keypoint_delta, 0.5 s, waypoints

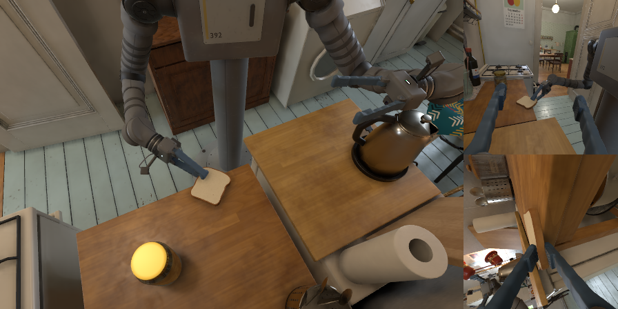R -93 691 337, 83 31 -47, -27 95 15, 10. L 287 426 418, -99 7 -12, -12 10 99, 124. Camera 700, 0 86 51, 100 0 0

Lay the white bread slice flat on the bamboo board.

R500496500499505501501495499
